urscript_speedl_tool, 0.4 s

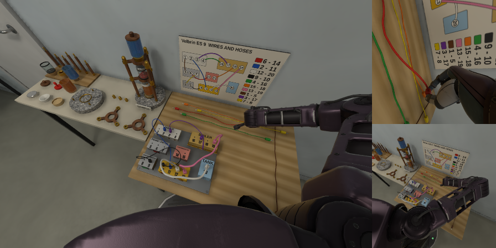R 352 568 377, 57 82 -7, 12 0 99, 1, tips 14 28 104, 18 46 106, 6 37 53, -8 35 48, -18 34 44. Base. Head -5 57. Camera 646, 0 84 54, 100 0 0

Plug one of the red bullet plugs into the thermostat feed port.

speedl(in_tool([0.009, -0.015, -0.156, -0.27, 0.45, -0.50]), a=5)
rq_move(255)
set_thumb([0.000, 0.000, 0.000])
set_index([0.000, -0.003, -0.001])
set_middle([0.000, 0.000, 0.000])
set_ring([0.000, 0.000, 0.000])
set_little([-0.001, 0.002, -0.003])
set_base([0.000, 0.000, 0.000])
set_head([0.00, 0.00])
